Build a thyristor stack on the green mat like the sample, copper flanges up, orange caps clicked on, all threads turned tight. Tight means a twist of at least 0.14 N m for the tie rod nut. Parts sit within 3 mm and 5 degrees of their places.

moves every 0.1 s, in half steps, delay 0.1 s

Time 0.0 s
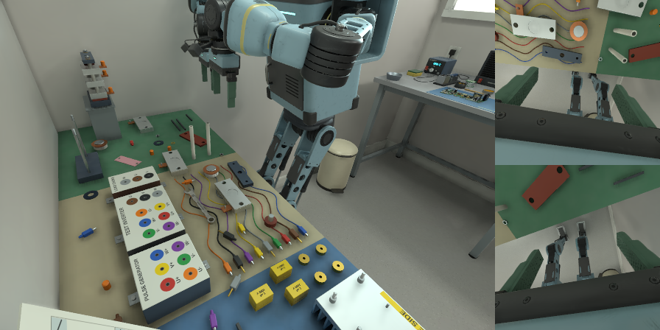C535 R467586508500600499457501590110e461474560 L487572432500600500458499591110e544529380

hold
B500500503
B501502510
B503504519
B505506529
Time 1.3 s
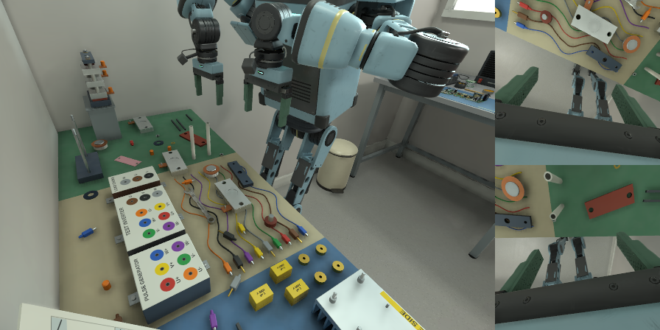C535 R473586465501600499429501570110e450474516 L519572400500600500429499570110e586529371

B511516580
B511516581
B511516579
B511515576
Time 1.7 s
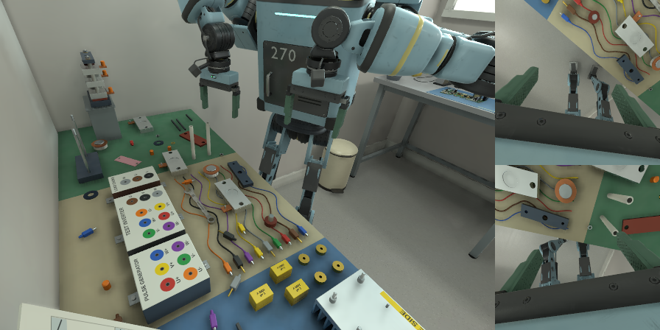C535 R486586437501600500414501551110e452474481 L546572386499600500414499551110e619529374

B511514573
B510513568
B509512563
B508511556
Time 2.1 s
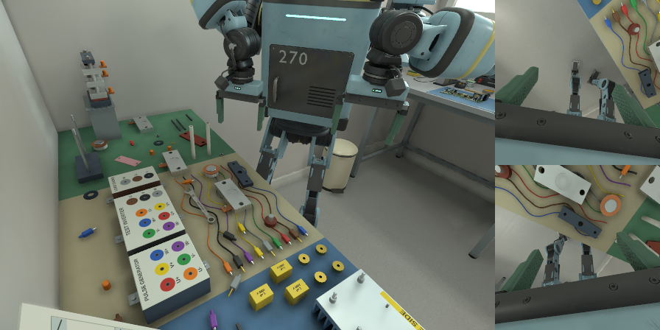C535 R503586416501600500405501531110e460474451 L573572379499600500405499531110e647529383

B507510549
B506508540
B505506531
B504504523
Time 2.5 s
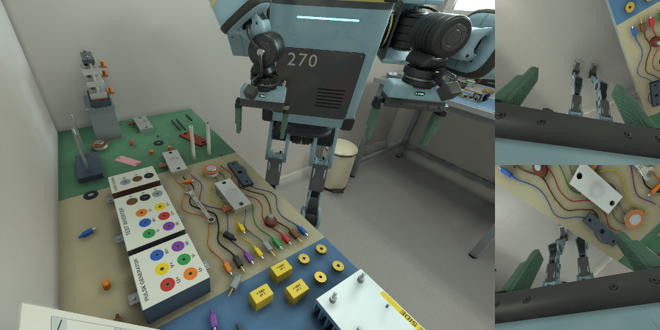C535 R517586405501600500401501517110e470474431 L591572377499600500402499518110e665529393

B502502513
hold
hold
B500500500
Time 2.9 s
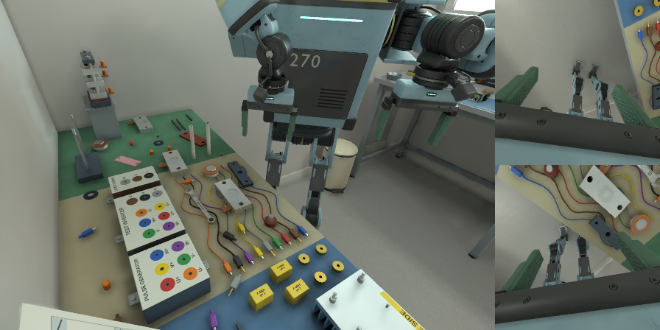C535 R520586402501600500401501514110e474474426 L595572377499600500401499514110e670529397

hold
R506502499500500498500
R512502501503502495500e487514495
R516502501504502491500e473524494
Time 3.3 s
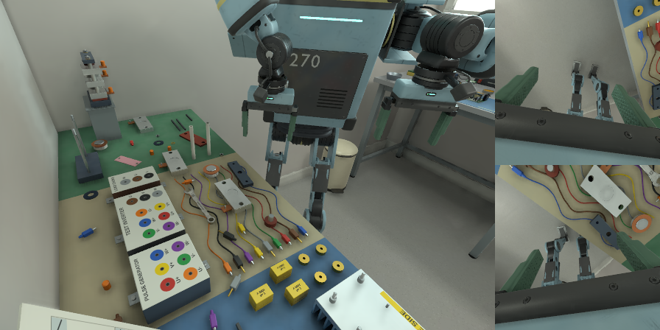C535 R521586402502600500401502514110e473474426 L595572377499600500401499514110e670529397

R520502502503502488500e465536492
R525500499503504486500e459540493
R525498497505506485500e454548494
R524496495506508483500e443558498
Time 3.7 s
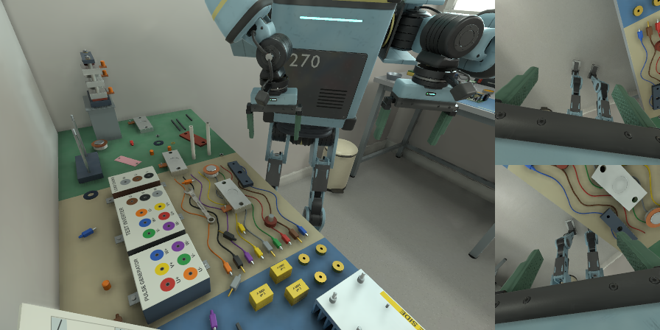C535 R526586402511599503402511517110e466481424 L595572378499600500401499514110e670529397

R520494492505512478500e442564504
R513496488507516479500e437572509
R502492482506518481500e435576517
R489492477504522480500e433578527
